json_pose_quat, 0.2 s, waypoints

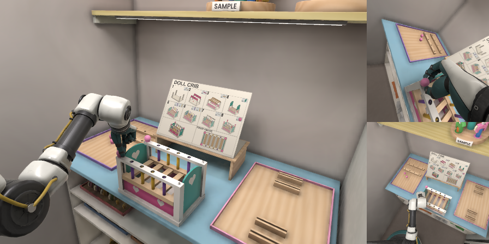R 533 -282 177, 0 0 -100, 94 33 0, 15, tips 7 33 123, 24 64 125, 6 62 125, -10 40 61, -21 40 55. Base. Camera -100 -637 601, 90 19 -40, 22 -97 3
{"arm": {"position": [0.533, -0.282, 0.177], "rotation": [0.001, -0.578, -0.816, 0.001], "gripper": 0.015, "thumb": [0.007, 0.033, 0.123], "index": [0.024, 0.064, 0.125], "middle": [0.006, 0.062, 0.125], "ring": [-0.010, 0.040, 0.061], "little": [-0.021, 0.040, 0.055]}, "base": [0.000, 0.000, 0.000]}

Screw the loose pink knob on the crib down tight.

{"arm": {"position": [0.532, -0.280, 0.177], "rotation": [0.002, -0.749, -0.662, 0.000], "gripper": 0.000, "thumb": [0.022, 0.045, 0.120], "index": [0.022, 0.056, 0.122], "middle": [0.006, 0.056, 0.123], "ring": [-0.010, 0.040, 0.058], "little": [-0.021, 0.040, 0.053]}}
